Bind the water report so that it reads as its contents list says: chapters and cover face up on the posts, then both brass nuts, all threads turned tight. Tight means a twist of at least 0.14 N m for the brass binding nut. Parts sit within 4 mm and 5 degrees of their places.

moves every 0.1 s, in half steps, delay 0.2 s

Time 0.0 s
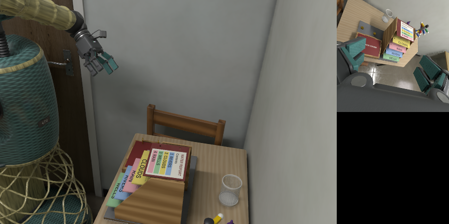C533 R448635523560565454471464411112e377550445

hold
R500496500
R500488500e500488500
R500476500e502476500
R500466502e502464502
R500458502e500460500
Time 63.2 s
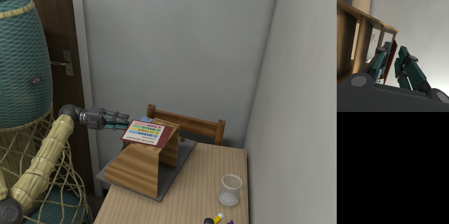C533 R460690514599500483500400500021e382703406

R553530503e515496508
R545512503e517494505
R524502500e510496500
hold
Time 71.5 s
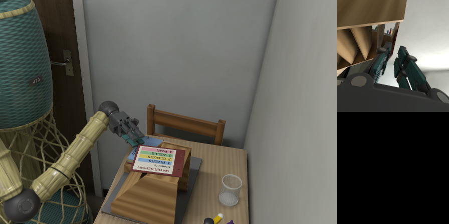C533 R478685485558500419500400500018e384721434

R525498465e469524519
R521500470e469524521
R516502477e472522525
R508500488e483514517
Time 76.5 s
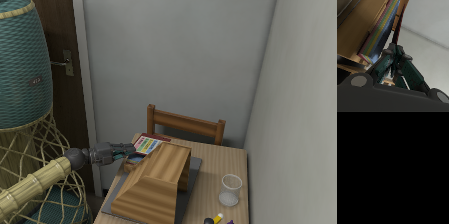C533 R469716507590509543504401514003e341704389

R500508500
hold
hold
hold
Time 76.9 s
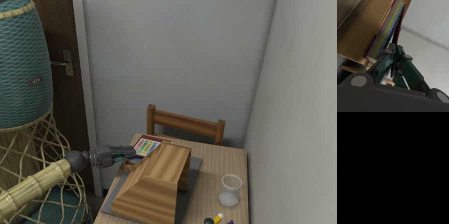C533 R470718507590509543504401513003e339705390

R500500500500500500510
R500500500500500500506
hold
hold
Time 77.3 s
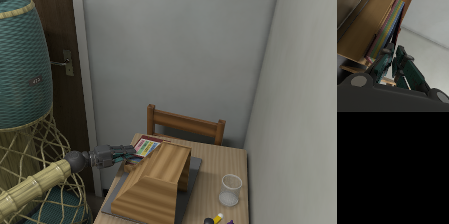C533 R470718507590509543504401513015e339705390

R491498497
R478498488
R460498478
R446496468
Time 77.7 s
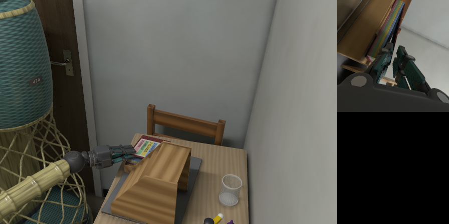C533 R467718505590509543504401513012e337705389

R446486470499500504500
R460470478496502513500
R488462490491504522527e546434450
R518466501489504530500e585444465
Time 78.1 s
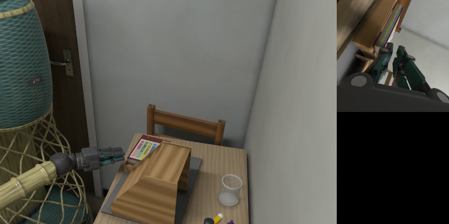C533 R456715499590514542508401515012e329696381

R537472512488504535500e608456482
R554480519488504537500e629456497
R569494523488504537500e647452508
R581500525486504539500e657446518
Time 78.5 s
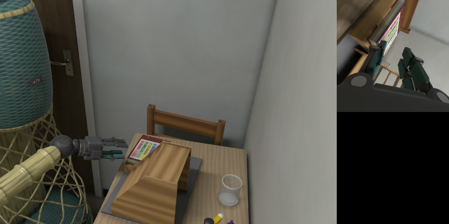C533 R465708501583541536535409523039e351686377

R592502529485506543500e670436532
R603500532484506547500e679424549
R609500534482506552500e677418566
R611500536481508554500e668418583
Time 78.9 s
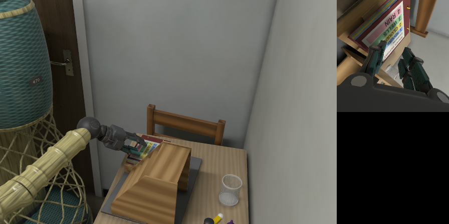C533 R484709507569566528559425529039e387673384

R610498536481508554500e654424598
R607498535483506554500e636436609
R603504532484506549500e617450616
R599514532483508545500e602462627
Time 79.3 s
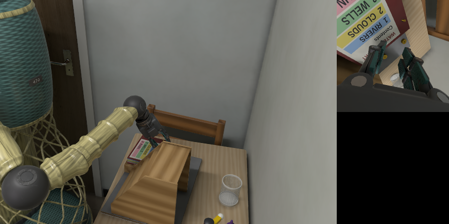C533 R508710514538591514585459534039e421657404

R588532528486508539500e584480626
R573550524489506532500e562498615
R553558515492504524500
R536550508494502513500
